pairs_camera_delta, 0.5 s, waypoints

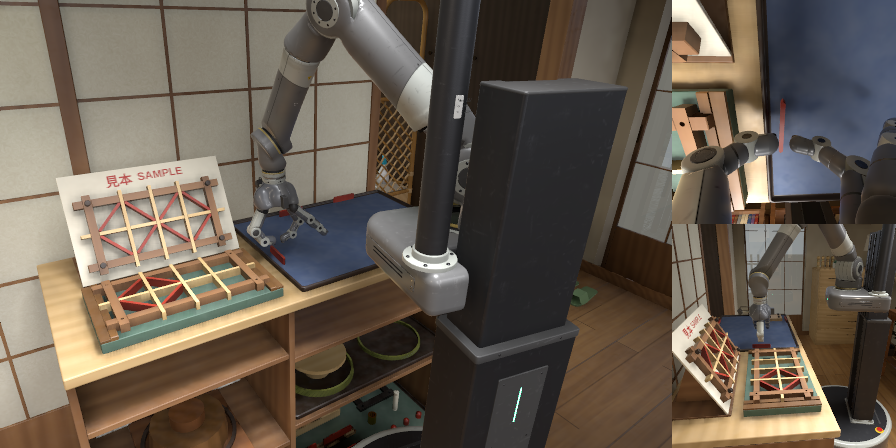R -156 48 1298, 0 91 42, 85 -22 47, 12, tips 0 -19 157, 30 125 157, 0 17 160, -30 125 157. Base. Camera 1432, 3 -91 -41

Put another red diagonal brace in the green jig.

position x=-1 y=+28 z=+12 rotation rx=+0.1 ry=-0.1 rz=-0.1 grip=+1 thumb thumb_x=+0 thumb_y=+0 thumb_z=+0 index index_x=+0 index_y=-1 index_z=+1 middle middle_x=+0 middle_y=+0 middle_z=+0 ring ring_x=+0 ring_y=+0 ring_z=+0 | base forward=+0 left=+0 turn_left=+0.0
